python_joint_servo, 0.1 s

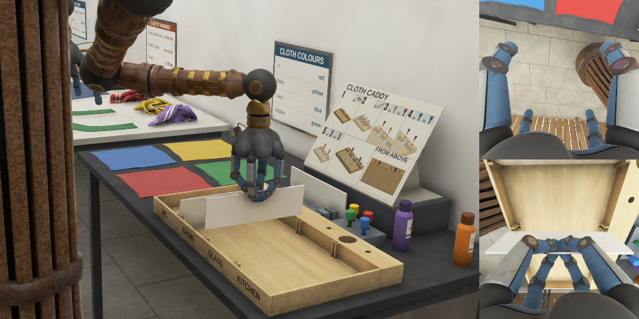R joints -63 62 115 132 -54 -91 0, 433 -304 961, -2 -2 -100, 28 -96 2, 6, tips 0 -13 176, 11 -2 177, -1 12 176, -12 1 176. L joints 89 69 -92 131 73 -102 156, 465 426 1109, 0 0 -100, 42 -91 0, 195, tips 0 110 179, 110 0 179, 0 -110 179, -110 0 179. Torso joints 503. Base. Camera -902 -1104 1521, 81 52 -29, 55 -84 3
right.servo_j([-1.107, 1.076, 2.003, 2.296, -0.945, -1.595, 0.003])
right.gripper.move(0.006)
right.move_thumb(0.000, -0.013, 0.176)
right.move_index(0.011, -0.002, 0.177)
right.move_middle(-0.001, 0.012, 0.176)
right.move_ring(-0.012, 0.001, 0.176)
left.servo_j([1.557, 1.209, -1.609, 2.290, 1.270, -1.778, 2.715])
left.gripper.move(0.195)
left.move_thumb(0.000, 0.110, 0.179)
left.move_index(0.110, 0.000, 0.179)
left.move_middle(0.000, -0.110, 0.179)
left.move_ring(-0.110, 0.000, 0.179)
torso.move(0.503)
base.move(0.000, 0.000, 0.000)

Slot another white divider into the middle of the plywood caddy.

right.servo_j([-1.128, 1.070, 2.007, 2.285, -0.954, -1.573, 0.020])
right.gripper.move(0.000)
right.move_thumb(-0.003, 0.005, 0.164)
right.move_index(-0.010, 0.014, 0.162)
right.move_middle(0.005, -0.008, 0.163)
right.move_ring(0.009, -0.013, 0.162)
